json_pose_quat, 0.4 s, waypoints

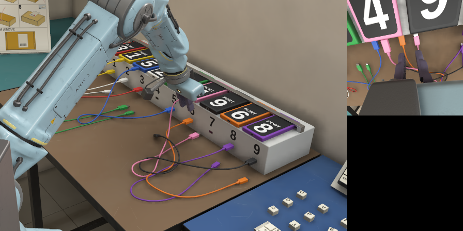R 585 -356 98, 22 -26 -94, -76 -65 0, 20. Base. Camera -579 -297 679, 88 -3 -47, 0 -100 6
{"arm": {"position": [0.585, -0.356, 0.098], "rotation": [0.073, 0.894, -0.413, 0.158], "gripper": 0.020}, "base": [0.000, 0.000, 0.000]}

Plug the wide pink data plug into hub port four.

{"arm": {"position": [0.564, -0.365, 0.062], "rotation": [0.072, 0.897, -0.406, 0.159], "gripper": 0.023}}
